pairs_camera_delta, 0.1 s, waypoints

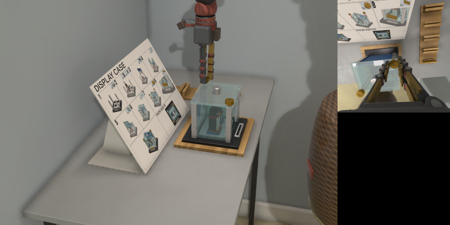R 120 -123 1543, 3 89 46, 36 -44 82, 25. Base. Camera 794, -3 -88 -47

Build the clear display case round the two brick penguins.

position x=+1 y=-1 z=+0 rotation rx=+0.7 ry=+2.4 rz=+0.9 grip=+13 | base forward=+0 left=-1 turn_left=+0.0
